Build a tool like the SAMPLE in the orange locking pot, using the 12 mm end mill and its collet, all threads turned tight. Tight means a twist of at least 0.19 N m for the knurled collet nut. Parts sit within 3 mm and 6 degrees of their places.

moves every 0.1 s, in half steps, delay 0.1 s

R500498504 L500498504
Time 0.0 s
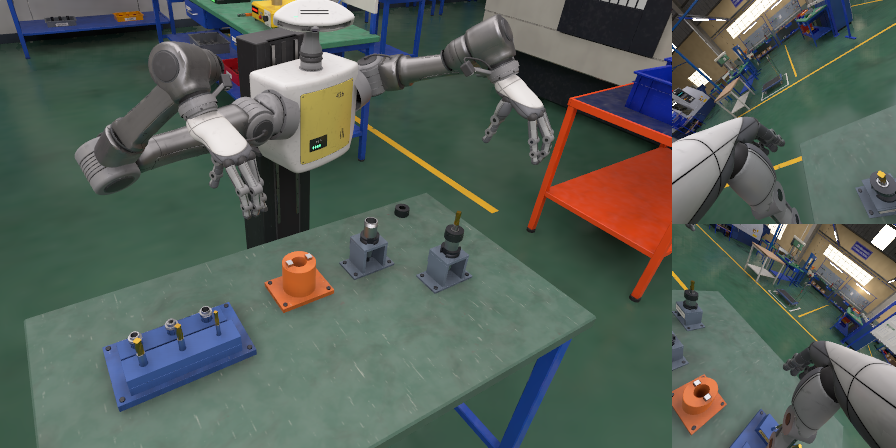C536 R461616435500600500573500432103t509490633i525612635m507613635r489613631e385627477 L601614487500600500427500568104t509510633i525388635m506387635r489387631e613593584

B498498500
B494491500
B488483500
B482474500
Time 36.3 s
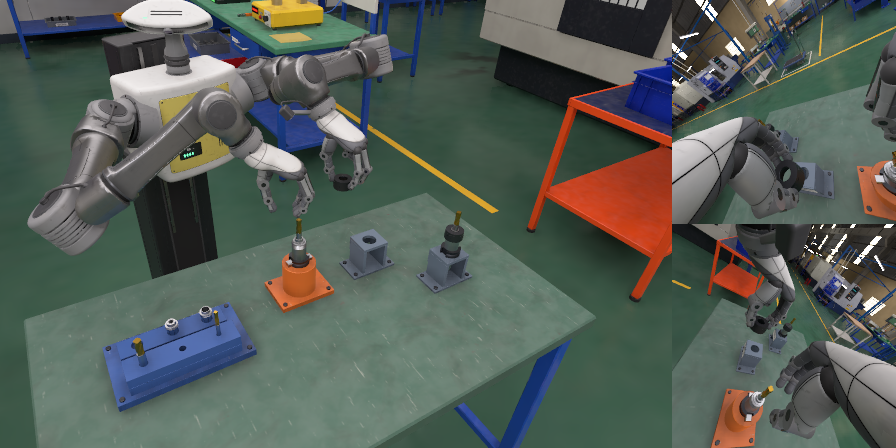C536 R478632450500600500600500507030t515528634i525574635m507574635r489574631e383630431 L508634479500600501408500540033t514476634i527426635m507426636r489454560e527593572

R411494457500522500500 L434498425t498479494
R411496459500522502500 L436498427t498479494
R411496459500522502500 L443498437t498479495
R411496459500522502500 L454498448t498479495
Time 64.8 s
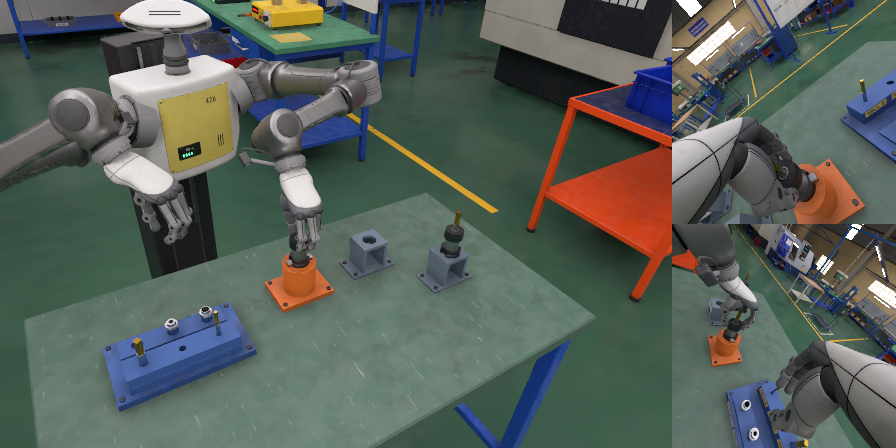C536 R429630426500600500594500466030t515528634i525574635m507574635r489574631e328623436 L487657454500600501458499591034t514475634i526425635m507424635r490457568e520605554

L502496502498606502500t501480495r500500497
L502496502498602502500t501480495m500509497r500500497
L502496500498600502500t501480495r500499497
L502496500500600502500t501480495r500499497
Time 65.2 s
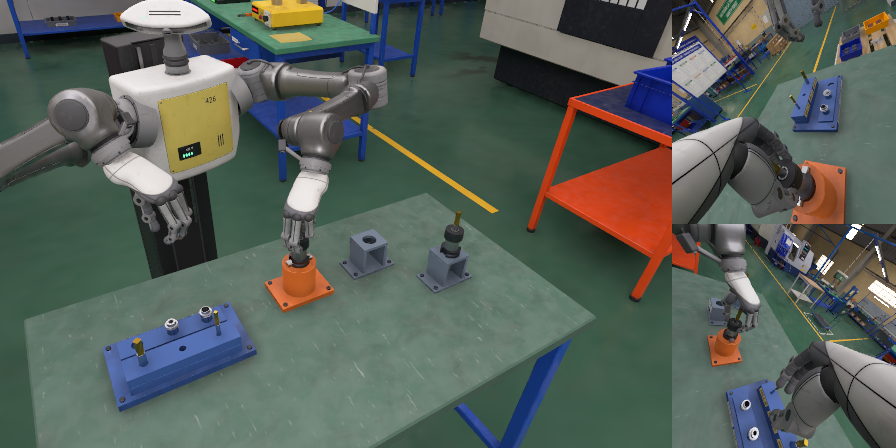C536 R429630426500600500594500466030t515528634i525574635m507574635r489574631e328623437 L487657455501600501536499593034t514476634i526426635m507425635r490457564e526610561

L502496500500602502500t501480495
L500498500500606502500t501480495r499499498
L500496502500604502500t500489498i499506499m500505499r500499500
L498496502502596502500t500499500i500501500m500501500r500500501
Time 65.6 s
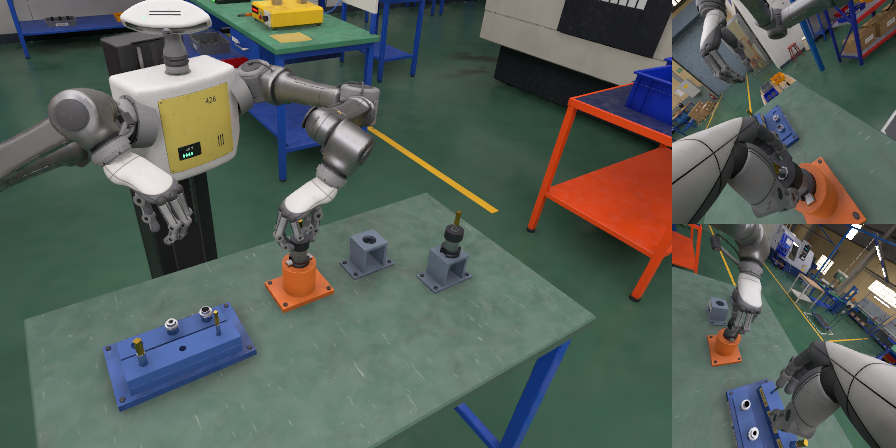C536 R429630426500600500594500466030t515528634i525574635m507574635r489574631e328623436 L488657454501600499586500550034t514475634i526425635m507424635r489455562e520618550

L498498502502556500500t500501500i500499500m500499500
L498498504502486500500t500501500e506494504
L500496506500430498500t500501500m500498500
L501496508500402500500t500501500i500499500m500498500
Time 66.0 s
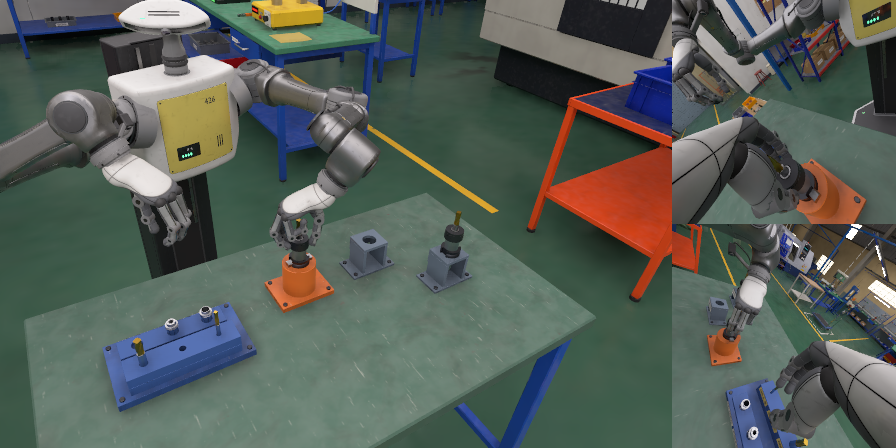C536 R429631425500600500594500466030t515528634i525574635m507574635r489574631e328622436 L487657454500600500598500518037t514477634i526424635m507424635r489455562e512618541

L500498506500394502500t499505500i500496500m500496500e560474579
L498498502498396502500i499493500m500494500r500501504
L496498502498400502500r500501506
L496500504498402502500i499497500r500501506
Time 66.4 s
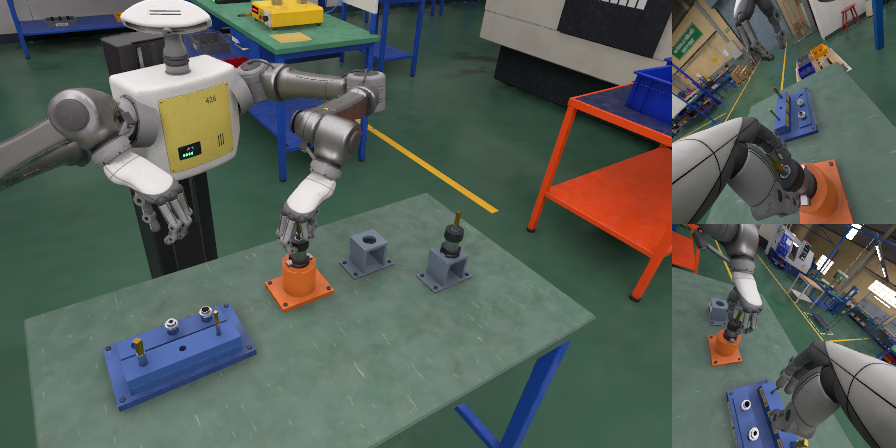C536 R429630426500600500594500466030t515528634i525574635m507574635r489574631e328622437 L488657454501600501552499586047t513481634i526418636m507418635r490456565e525611558

L498500504498402500500t501497500i500502500m500502500r500500506e500494502
L498498504498398500500t501494500i500505500m500505500
L498498502498394500500i500505500m500505500r500500502
L498498500498390498500t501495500i500505500m500505500
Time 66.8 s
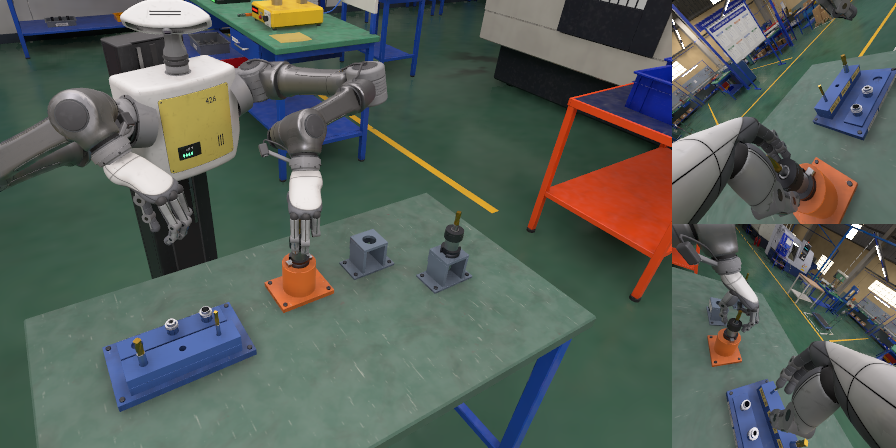C536 R429630426500600500594500466030t515528634i525574635m507574635r489574631e328623436 L488657455500600501479499598043t514478634i525419636m507420635r490456571e525607560

L496498500500390498500t501496500i500505500m500505500
L498496502500398498500t500501500i500505500m500505500
L500496502500412498500i500505500m500501500e439488437
L500498504500446498500t500496499i500502499m500503499
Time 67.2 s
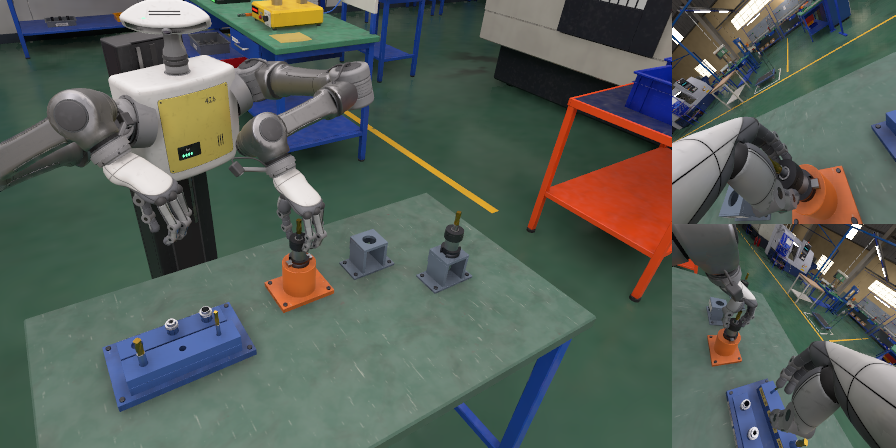C536 R429630426500600500594500466030t515528634i525574635m507574635r489574631e328622437 L487657454499600500416499554037t514477634i526424636m507424636r490457571e515604548

L498498504500480498500t501486498i499504499m500505498r500500498
R502496506 Lt502480496i499508498m499509497r500500497
Lt501482496r500500497
L500498504500502498500t501481495i499511497m499511496r500500497
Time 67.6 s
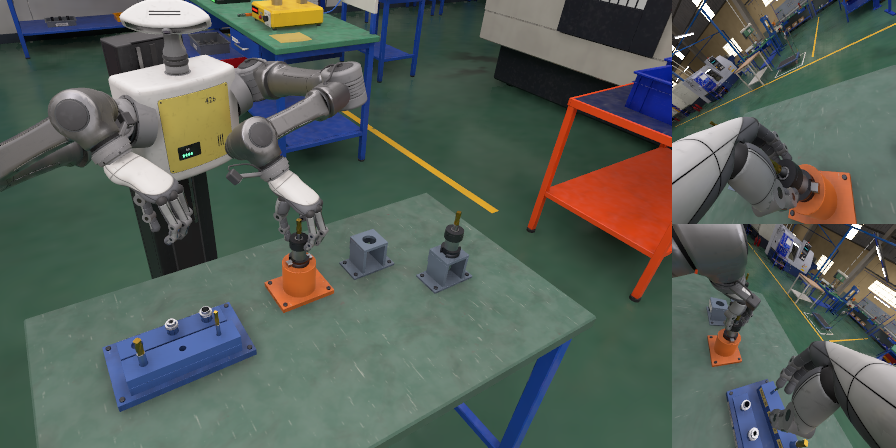C536 R429630426500600500594500466030t515528634i525574635m507574635r489574631e328622436 L487657454500600500408500540034t514475634i526425635m507424635r490457569e510603543

L500498504500524498500t502474492i498514496m500514495r500500497
L502498502500552500500t502472492i498515496r500500497
L502496504500574502500t502472492i498515496m500514495r500500497
L502498504500588502500t502472491r500499497e552516556
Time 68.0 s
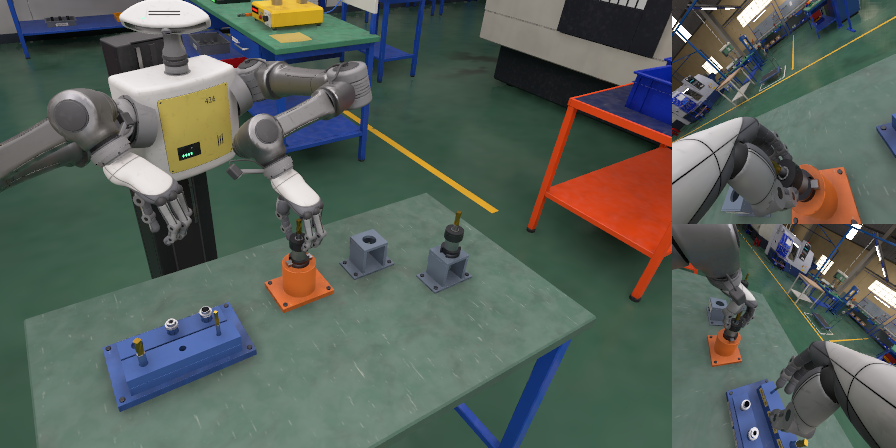C536 R429630426500600500594500466030t515528634i525574635m507574635r489574631e328622436 L487657454500600501422500563033t514475634i526425635m507425635r490457566e513603546

L500498504498596500500t502472491r500499497
L500498504498596500500t502472491r500499497
L502498502500596502500t502472491
L502498502500596502500t502472491r499499498
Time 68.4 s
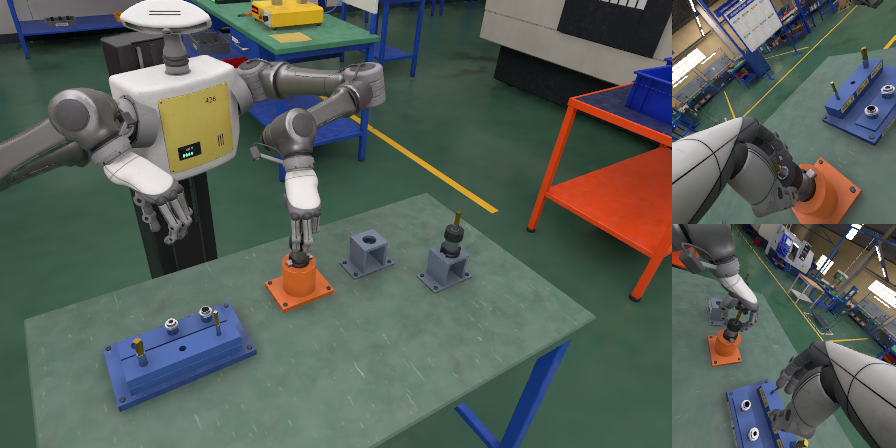C536 R429630426500600500594500466030t515528634i525574635m507574635r489574631e328623436 L487657455501600501483499599033t514474634i526426635m506425635r490455562e524607558

L502498502498596502500t502472491
L502498500500596502500t502472491r500498499
L502498500500594502500t502472491
L502496500500596502500t502472491r500499500
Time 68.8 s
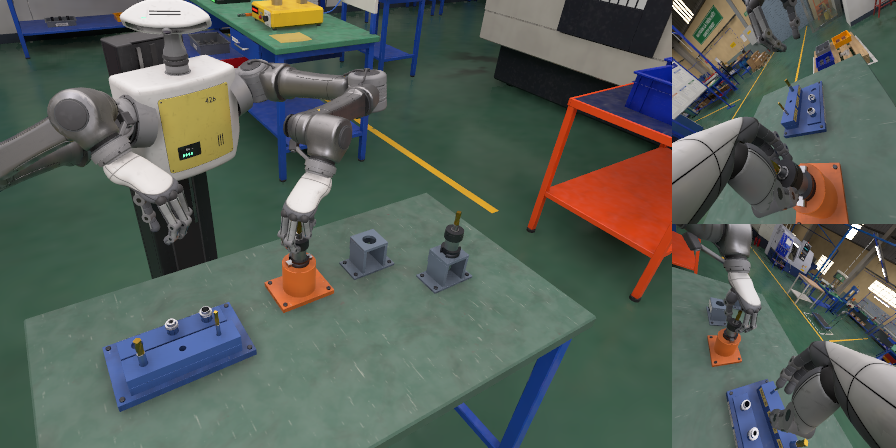C536 R429630426500600500594500466030t515528634i525574635m507574635r489574631e328623436 L487657455501600501545499589033t514475634i526426635m506425635r489454560e526612560

L502498500500596502500t502472491
L500498502500594502500t501472492
L498498502502574502500t501472492
L498498502502552500500t501478494i498512497m500511496
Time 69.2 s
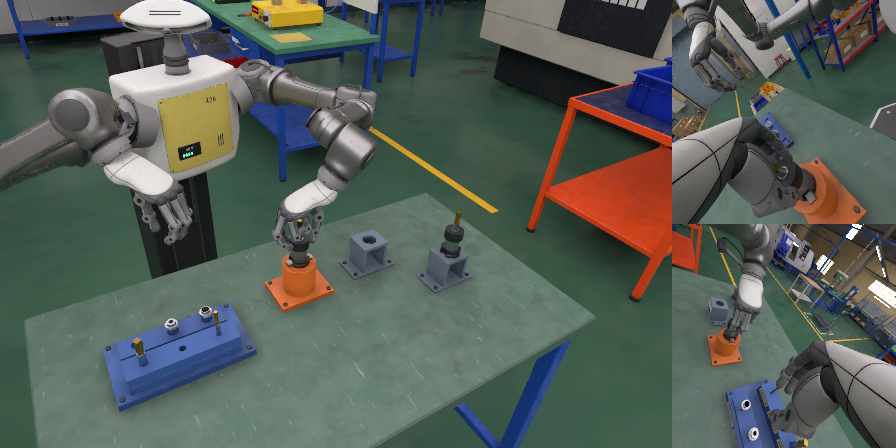C536 R429630426500600500594500466030t515528634i525574635m507574635r489574631e328623436 L487657454500600499595501531033t514474634i527426635m506425635r489453560e517619547

L498496502500542500500t500491498i499505499m500504499
L498498504500538500500t500500499i500499500m500499500e449486458
L498498504500524498500t500501500
L498496502502504498500i500499500
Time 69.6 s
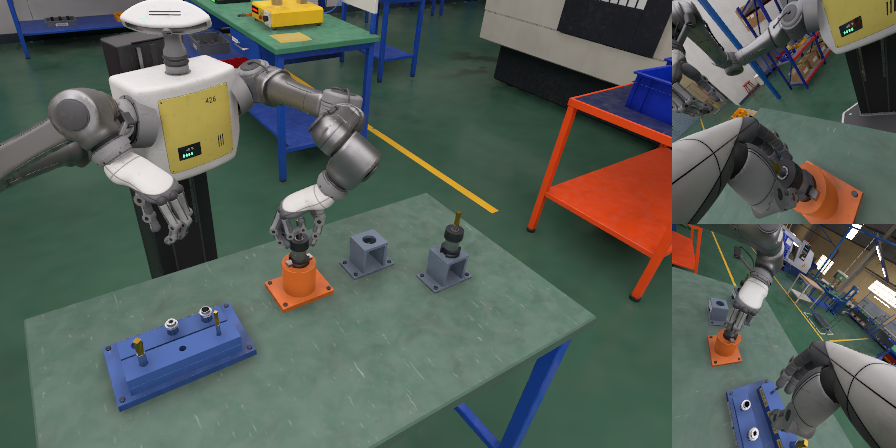C536 R429630426500600500594500466030t515528634i525574635m507574635r489574631e328623436 L487657454499600499600501502036t514476634i527424635m507424635r489453560e508617538

L500496502502470500500t500501500m500499500
L500498504500434500500t500502500i500498500m500497500
L502498506498408500500t499505500i500494500m500494500r500501503
L500498506498396500500t499506500i499493500m500494500r500502506e572482586
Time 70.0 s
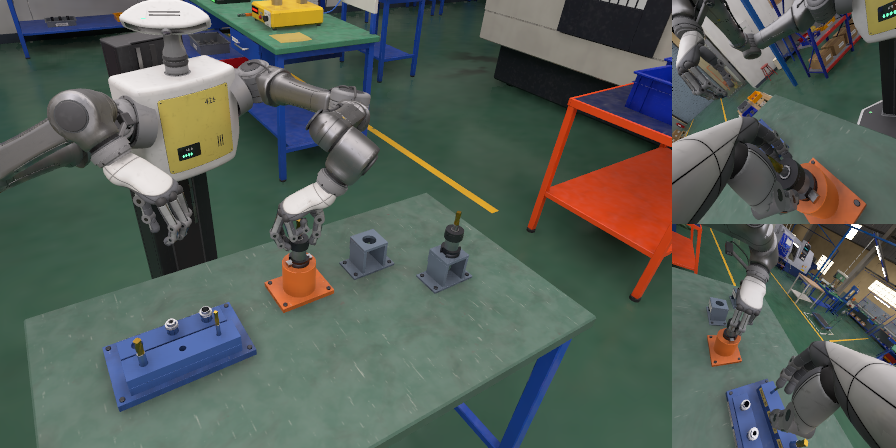C536 R429630426500600500594500466030t515528634i525574635m507574635r489574631e328623436 L488657454501600501594499533040t514478634i527422635m507422635r489453560e513618543

L498498506498394502500t499504500i499495500r500503507
L496496506498398502500t500501500i499498500r500502507
L496498504498400502500r500501505
L498500504498402502500e507484517
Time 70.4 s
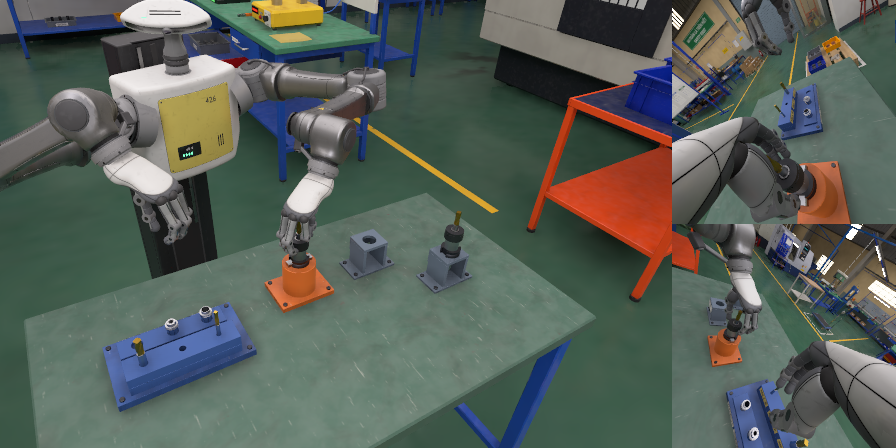C536 R429630426500600500594500466030t515528634i525574635m507574635r489574631e328622437 L488657454501600501551499586050t513483634i526416635m507417635r489456568e525611559

L498500504498398500500t501496500i500504500m500504500r500500502e495502492
L498500502498394500500t501495500i500505500m500505500
L498496500498392500500i500505500m500505500
L498496502498388498500t501496500i500505500m500505500
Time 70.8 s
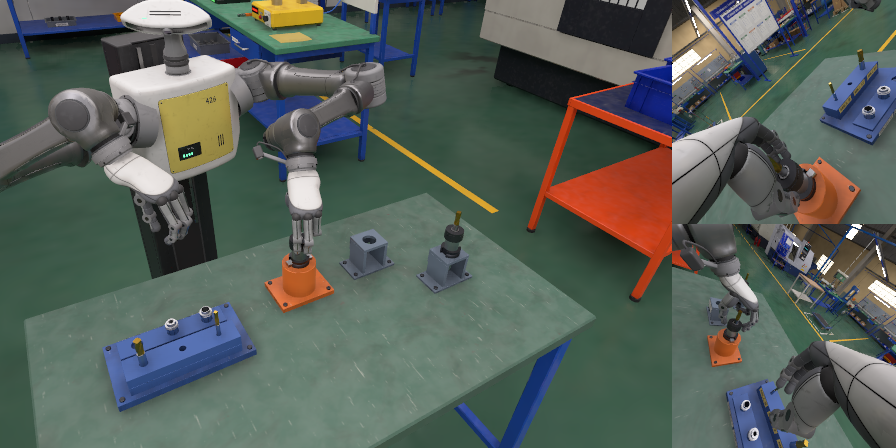C536 R429630426500600500594501466030t515528634i525574635m507574635r489574631e328623436 L487657454499600501477499597044t514480634i526419635m507420635r489457571e524607559

L498498502500394498500t501497500i500505500m500505500
L500498502500406498500t501497500i500505500m500505500e437486433
L500498504500432496500t500501500i500505500m500500499
L500496504500468496500t500495499i499503499m500503499
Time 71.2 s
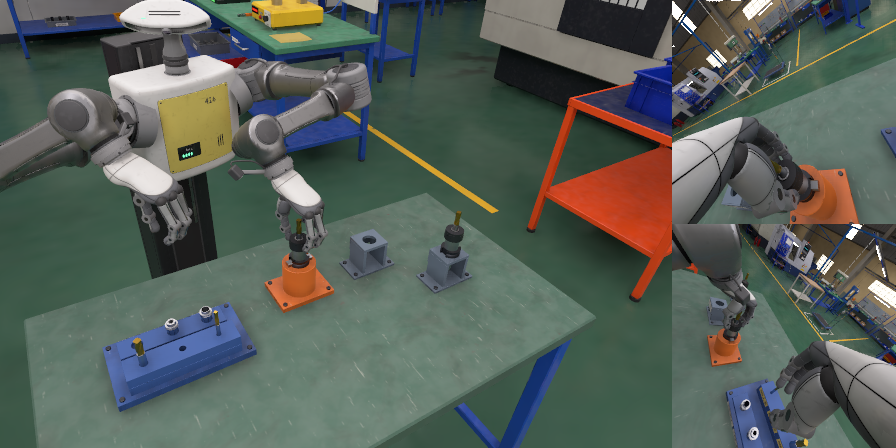C536 R429630426500600500594501466030t515528634i525574635m507574635r489574631e328622436 L487657454499600500412499547037t514477634i526425636m507424636r489457571e513604546

Lt501484497i499507498m500507497r500500497
L500498506t502478495i498509497m500510497
Lt502480495r500500497
L500496504500512500500t501480495i498510497m500510497r500500497
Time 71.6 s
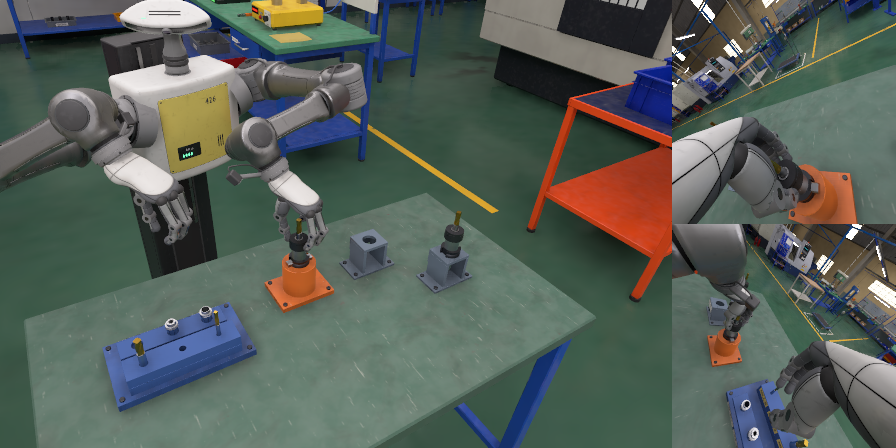C536 R429630426500600500594500466030t515528634i525574635m507574635r489574631e328622436 L487657454500600500409500540034t514475634i526426635m507425635r489456569e510603543

L500496502500534500500t501481495r500500497
L500498502500550500500t501481495r500500497
L500498504500554500500t501479495i499511498r500499497
L500498504500554502500t502477494i499512497m500511496r500499497e531506535
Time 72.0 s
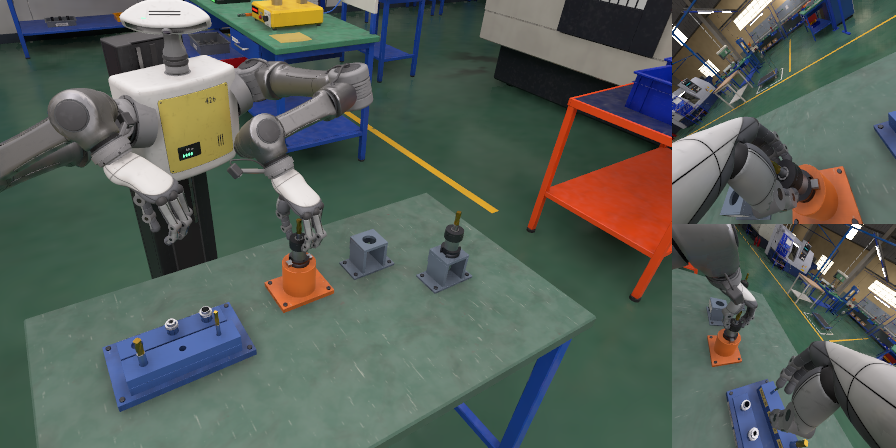C536 R429630426500600500594500466030t515528634i525574635m507574635r489574631e328622436 L487657454501600500423500564034t514475634i526426635m507425635r489456565e514604547

L500496504500554502500t502474493i498513497m500512496r500499497
L500498504498556502500t502472492i498514496m500513496r500499497
L502498502498556502500t502472492
L502498504500554500500t502472492r500499498
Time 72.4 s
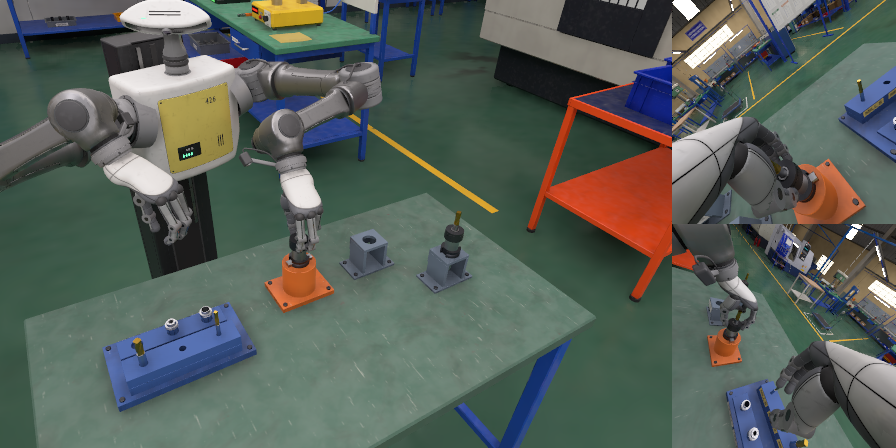C536 R429630426500600500594500466030t515528634i525574635m507574635r489574631e328623436 L487657454500600500456500590033t514475634i526426635m507426635r489455561e521606555

L500498502500554500500t502472491r500499499
L502498502500556502500t502472491e515508519
L502498502500556502500t502472491r500499500
L502498502498554502500t502472491
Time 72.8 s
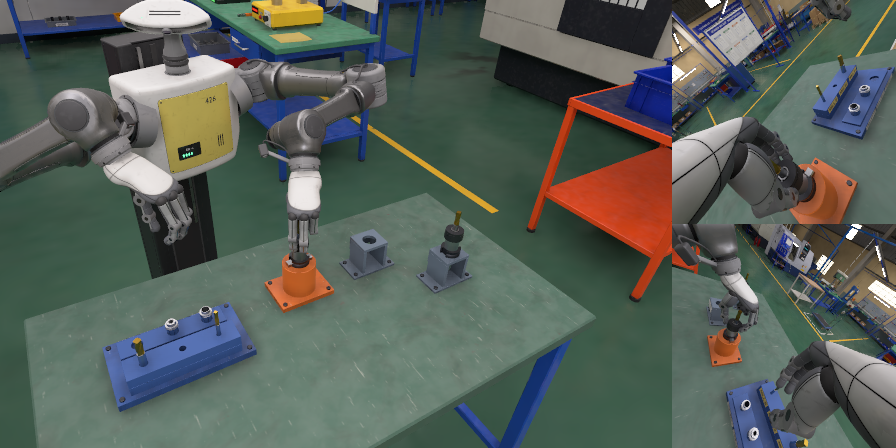C536 R429630426500600500594500466030t515528634i525574635m507574635r489574631e328622436 L487657454501600501491500600033t514475634i527426635m507426635r489454560e525608560

L502496502498554502500t502472491
L502496502500556502500t502472492
L500498502500556502500t502472492
L500498502500554500500t502472492
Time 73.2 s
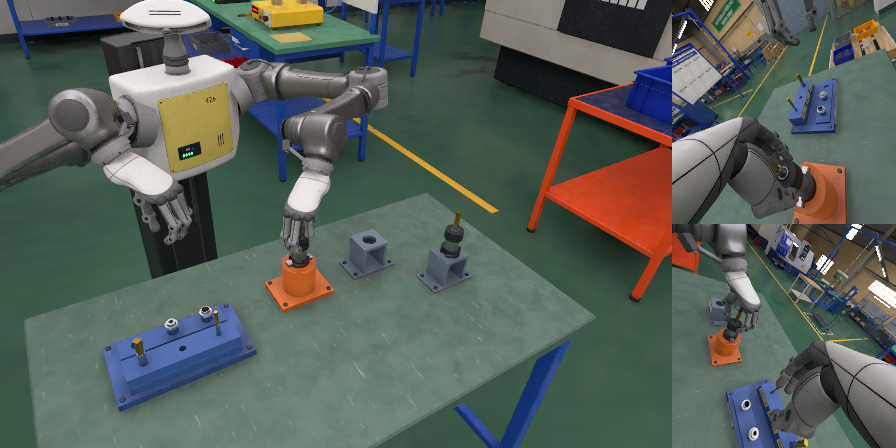C536 R429630426500600500594500466030t515528634i525574635m507574635r489574631e328622436 L487657454500600500537500593033t514475634i527426635m507426635r489453560e527611561

L500496502500556500500t502472492
L498498502500550502500t502472492
L498498504500482500500t502472492i498516496
Lt502473492m500510496
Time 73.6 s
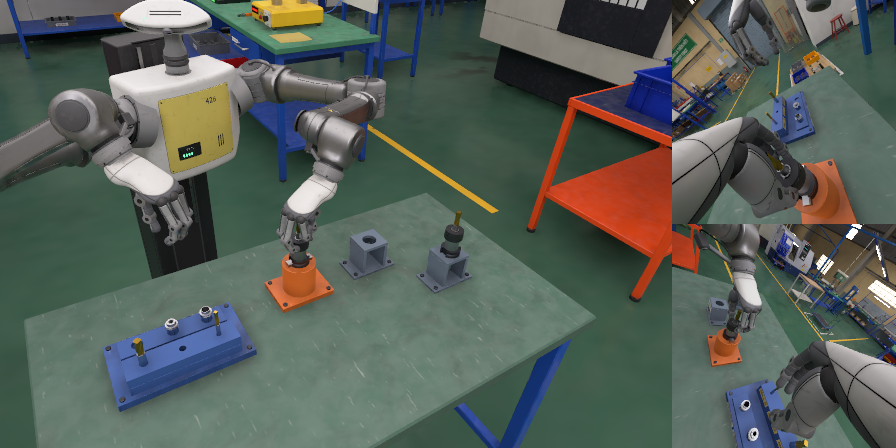C536 R429631426500600500594501466030t515528634i525574635m507574635r489574631e328622436 L488657454500600499563500577032t514475634i526425635m506428635r489453560e525615557

Lt502473492
Lt502473492
Lt502473492
L496498506502504500500t502473491
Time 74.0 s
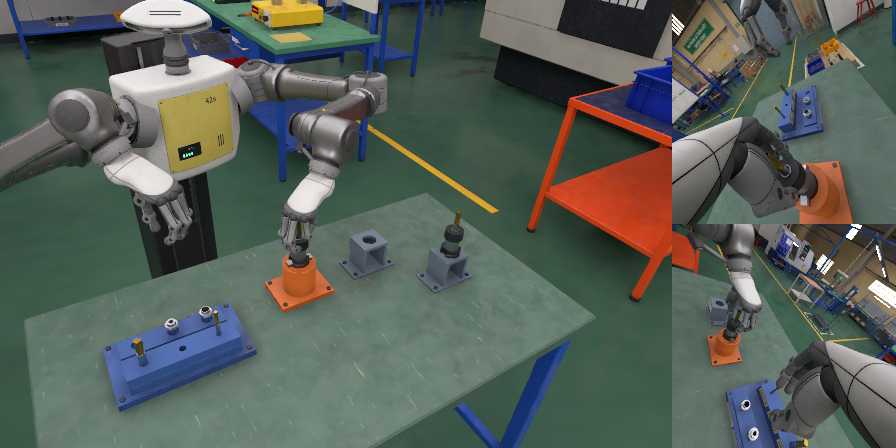C536 R429630426500600500594500466030t515528634i525574635m507574635r489574631e328622437 L488657454501600499553500585032t514475634i527425636m506427635r489453560e526613560

L498498504502516502500t502473491
L498498504502526502500t502473492i496517495
L498498504502532502500t502475493i497516496m500509497
L498498504502528500500t501481495i497514496m501507498
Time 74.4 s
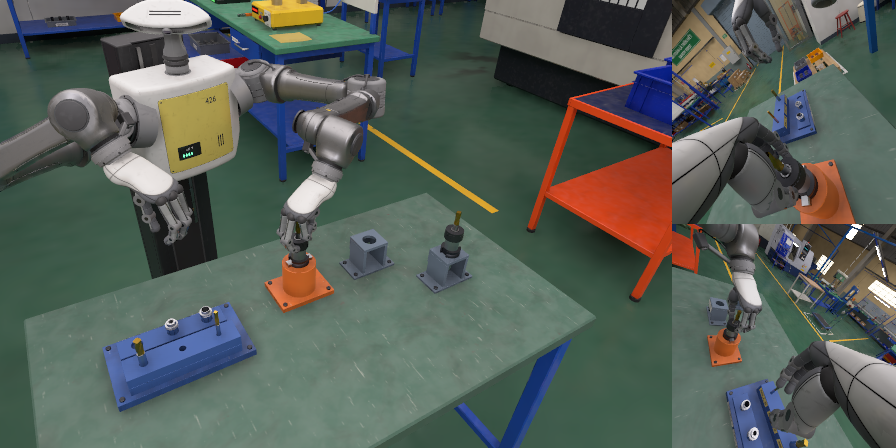C536 R429630426500600500594500466030t515528634i525574635m507574635r489574631e328622437 L488657454500600500565500576032t515474634i526424636m506427635r489453560e525615558

Lt501478494i498516496m501508497
Lt502475493i498518495m501509497
L498498506500502500500t502474492
Lt502474492
Lt501474492
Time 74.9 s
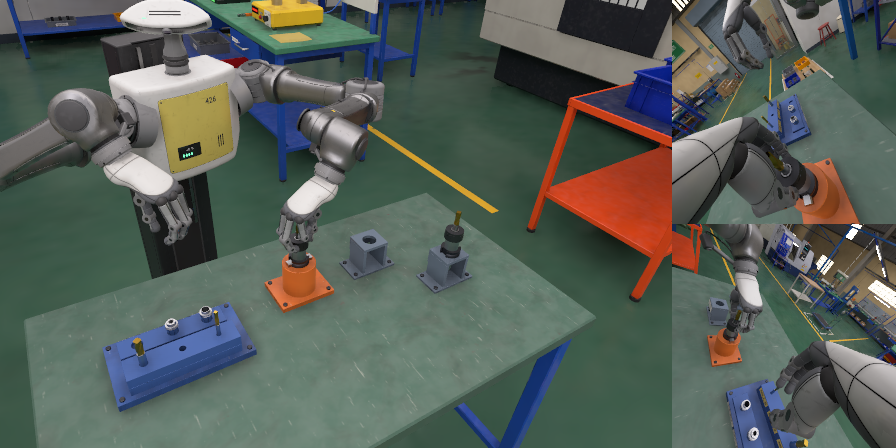C536 R429630426500600500594500466030t515528634i525574635m507574635r489574631e328622437 L488657454500600500571500570031t515474634i526424636m506428635r489453560e523616555

Lt501474492
L500498504500500500500t501474492
Lt501474492
Lt501474492
Lt501474492
L500498504500500500500t501474492
Lt501474492
Lt501474492
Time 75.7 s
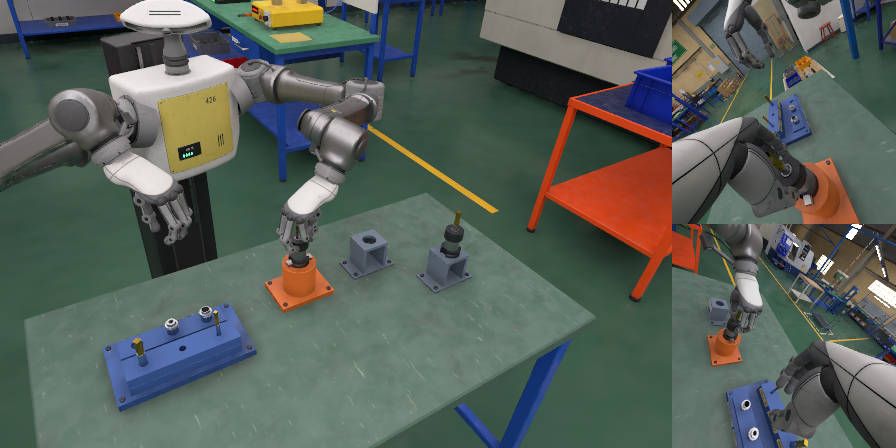C536 R429630426500600500594500466030t515528634i525574635m507574635r489574631e328622437 L488657454500600500571500571031t515474634i526424636m506428635r489453560e524616556

Lt501474492
Lt500479494i498515496m500507497
L498498506t500492498i499506499m500503499
L495496508502504500500t500501500i500499500m500499500
hold
Lt500501500
Li500499500m501499500
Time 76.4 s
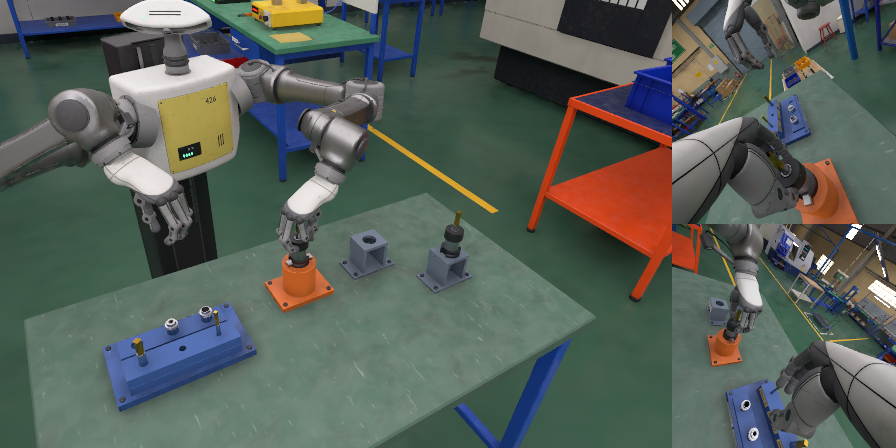C536 R429631426500600500594500466030t515528634i525574635m507574635r489574631e328622436 L488657454499600501571500570035t514475634i526422636m506426635r489453560e523616555

Lt500502500i500498500m500498500
L500498504t499506500i500494500m500493500r500501503
Lt498510500i500492500m500488499r500501505
Lt498510500i500491499m501487499r500501506
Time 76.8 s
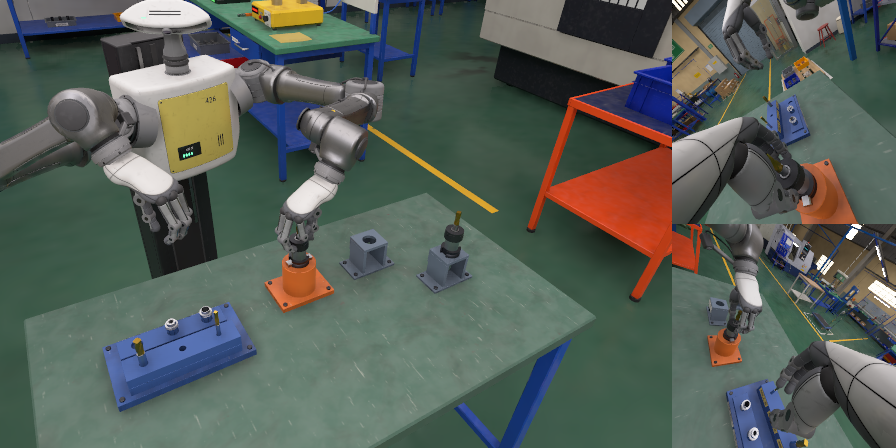C536 R429630426500600500594500466030t515528634i525574635m507574635r489574631e328622437 L488657454499600501571500570040t514478634i526420636m506423635r489453561e523616555

Lt499506500i500494500m501492500r500501506
Lm500497500r500501505
Lr500502504
Lm500501500r500501503
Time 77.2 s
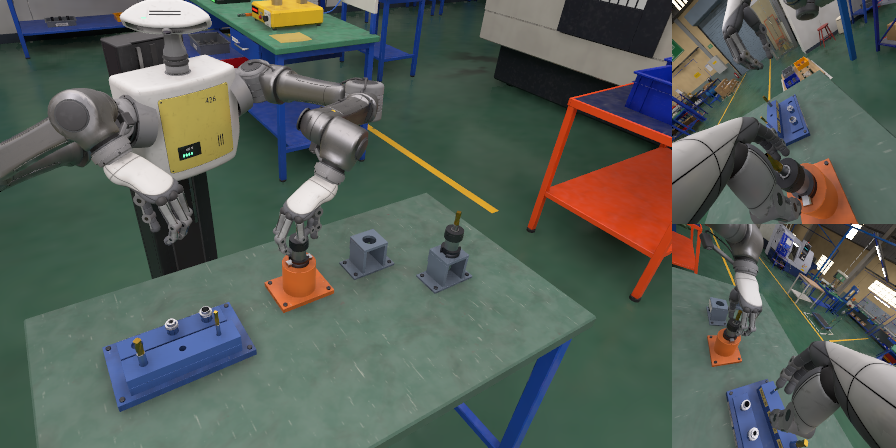C536 R429630426500600500594500466030t515528634i525574635m507574635r489574631e328622436 L488657454499600501571500570060t512487634i526411636m507411635r489455568e523616555

L500496504
L500478504500496500500
L500454504500492500500
L500430504498488500500
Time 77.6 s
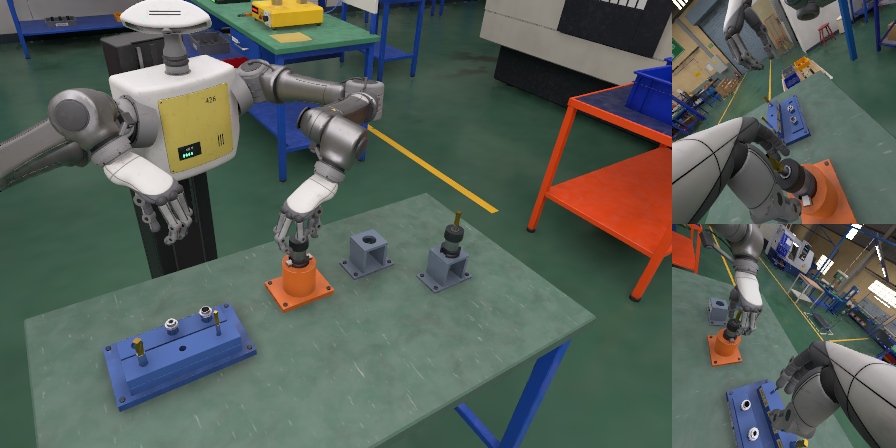C536 R429630426500600500594500466030t515528634i525574635m507574635r489574631e328622436 L488655454499600501571500571060t512487634i526411636m507411635r489456571e523615555

L502414506500484500500
L519412520500478500500e502444522
L539424535500472500500
L558450553500472500500
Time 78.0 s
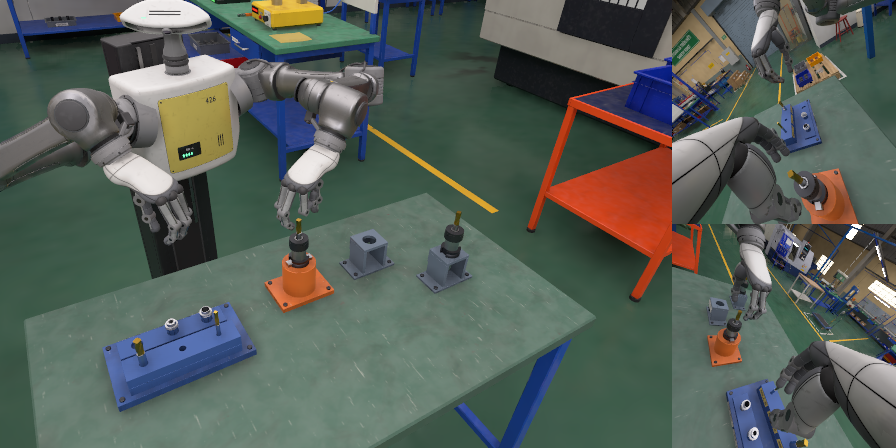C536 R429630426500600500594500466030t515528634i525574635m507574635r489574631e328622437 L489638456499600501561500579060t512487634i526411636m507411635r489456571e523605558

L571476566500474500500
L579490570500474500500
L579492568500474500500e530494577
L575490566500476500500e522488572
